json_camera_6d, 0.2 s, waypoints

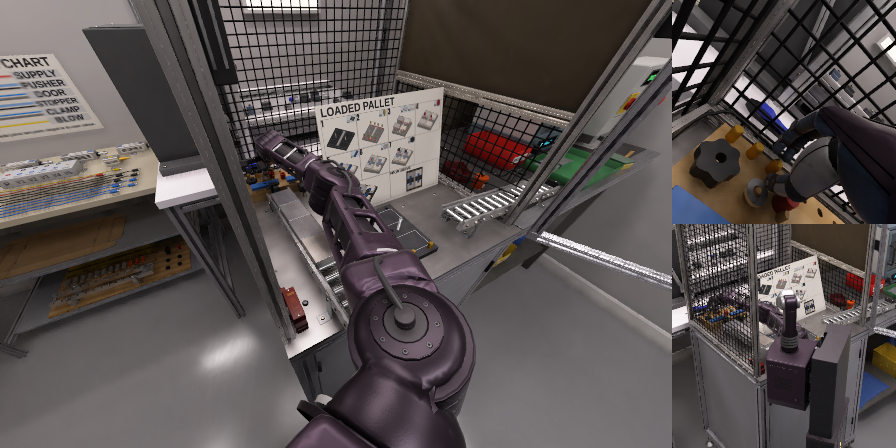R -248 -183 773, -13 54 83, -45 -78 43, 20, tips 12 23 104, 20 56 105, 5 56 105, -8 34 55, -18 33 50. Base. Head -60 43. Camera 449, 0 -73 -68
{"arm": {"position": [-0.248, -0.183, 0.773], "rotation": [-0.885, 0.319, -0.340, -0.449, -0.782, 0.434], "gripper": 0.020, "thumb": [0.012, 0.023, 0.104], "index": [0.020, 0.056, 0.105], "middle": [0.005, 0.056, 0.105], "ring": [-0.008, 0.034, 0.055], "little": [-0.018, 0.033, 0.050]}, "base": [0.000, 0.000, 0.000], "head": [-1.050, 0.751]}

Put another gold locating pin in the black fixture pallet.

{"arm": {"position": [-0.248, -0.183, 0.773], "rotation": [-0.881, 0.323, -0.346, -0.456, -0.778, 0.433], "gripper": 0.007, "thumb": [0.012, 0.030, 0.104], "index": [0.019, 0.049, 0.105], "middle": [0.005, 0.048, 0.105], "ring": [-0.008, 0.034, 0.056], "little": [-0.018, 0.033, 0.050]}, "base": [0.000, 0.000, -0.001], "head": [-1.050, 0.751]}
